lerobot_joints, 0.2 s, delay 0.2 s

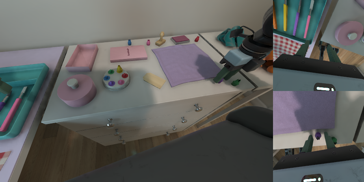R joints 127 90 -78 126 97 -100 37, 381 -432 843, 1 0 -100, -2 -100 0, 38. L joints 145 54 -81 113 -70 107 -117, 454 260 957, 1 0 -100, 0 -100 0, 60. Torso joints 252. Base. Head -18 55. Camera 229 -22 1140, 55 -18 -82, -31 -95 0
{"right_j1.pos": 126.8, "right_j2.pos": 90.3, "right_j3.pos": -78.2, "right_j4.pos": 125.6, "right_j5.pos": 96.9, "right_j6.pos": -99.6, "right_j7.pos": 36.8, "right_grip.pos": 35, "left_j1.pos": 145.4, "left_j2.pos": 54.3, "left_j3.pos": -81.2, "left_j4.pos": 113.2, "left_j5.pos": -69.9, "left_j6.pos": 107.3, "left_j7.pos": -117.0, "left_grip.pos": 55, "t1.pos": 251.6, "forward.pos": 0.0, "left.pos": 0.0, "turn_left.pos": 0.0, "pan.pos": -18.0, "tilt.pos": 55.0}

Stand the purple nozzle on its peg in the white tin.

{"right_j1.pos": 125.8, "right_j2.pos": 90.5, "right_j3.pos": -78.7, "right_j4.pos": 125.9, "right_j5.pos": 96.0, "right_j6.pos": -98.3, "right_j7.pos": 36.6, "right_grip.pos": 35, "left_j1.pos": 145.4, "left_j2.pos": 54.3, "left_j3.pos": -81.2, "left_j4.pos": 113.2, "left_j5.pos": -69.9, "left_j6.pos": 107.3, "left_j7.pos": -116.9, "left_grip.pos": 55, "t1.pos": 251.6, "forward.pos": 0.0, "left.pos": 0.0, "turn_left.pos": 0.0, "pan.pos": -18.0, "tilt.pos": 55.0}
